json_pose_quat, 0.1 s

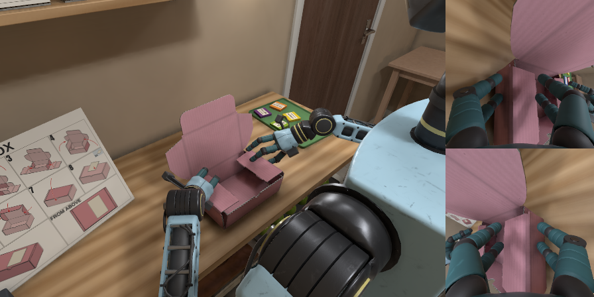R 468 -128 78, 53 61 -59, 2 -71 -71, 55, tips 19 -36 131, 19 35 131, -19 37 131, -19 -36 131. L 471 94 79, 55 -58 -60, -4 -73 68, 55, tips 19 36 131, 19 -35 131, -19 -37 131, -19 35 131. Base. Camera 7 426 659, 59 -52 -61, -66 -75 1
{"right": {"position": [0.468, -0.128, 0.078], "rotation": [0.371, -0.887, 0.098, -0.256], "gripper": 0.055, "thumb": [0.019, -0.036, 0.131], "index": [0.019, 0.035, 0.131], "middle": [-0.019, 0.037, 0.131], "ring": [-0.019, -0.036, 0.131]}, "left": {"position": [0.471, 0.094, 0.079], "rotation": [0.355, 0.889, 0.090, 0.276], "gripper": 0.055, "thumb": [0.019, 0.036, 0.131], "index": [0.019, -0.035, 0.131], "middle": [-0.019, -0.037, 0.131], "ring": [-0.019, 0.035, 0.131]}, "base": [0.000, 0.000, 0.000]}

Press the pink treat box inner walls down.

{"right": {"position": [0.474, -0.143, 0.079], "rotation": [0.505, -0.844, 0.091, -0.153], "gripper": 0.056, "index": [0.019, 0.036, 0.131], "middle": [-0.019, 0.035, 0.131], "ring": [-0.019, -0.037, 0.131]}, "left": {"position": [0.475, 0.106, 0.080], "rotation": [0.485, 0.853, 0.086, 0.172], "gripper": 0.056, "middle": [-0.019, -0.036, 0.131], "ring": [-0.019, 0.036, 0.131]}}
